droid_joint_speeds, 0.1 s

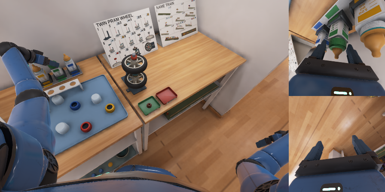R joints 56 27 78 0 -105 -56, 367 -642 711, 0 0 -100, 0 100 0, 94. L joints 46 59 46 28 -84 -53, 655 658 902, 57 -10 -82, 16 99 0, 66. Torso joints 532. Base. Head 7 55. Camera 102 9 1447, 57 7 -82, 12 -99 0

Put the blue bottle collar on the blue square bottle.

[0.00, 0.00, 0.01, 0.00, -0.01, 0.00, 0.00, 0.07, -0.23, 0.59, 0.03, -0.24, 0.17, 0.30, 0.000, 0.000, 0.000, 0.00, 0.00, 0.00]
